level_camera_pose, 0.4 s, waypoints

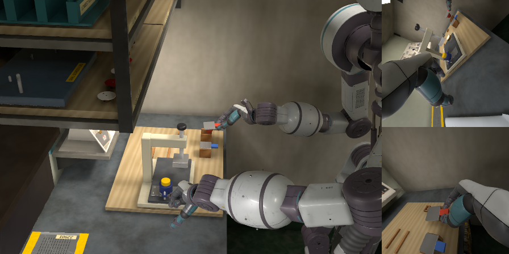R 150 1004 1697, -76 65 5, 7 1 100, 5, tips 19 39 153, 26 74 155, 9 55 80. L -37 985 1092, -51 86 4, 11 10 -99, 43, tips 21 -15 153, 21 -102 155, 8 -55 93. Base. Camera 1137, 1 52 86, 100 -2 0
R538751674424565505507501600005t500500500i500500500m500500500 L491746523449586504511510401043t500500500i500500500m500500500 B500500500

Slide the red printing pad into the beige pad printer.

R534749651423564505507501600000t508533487i504468485
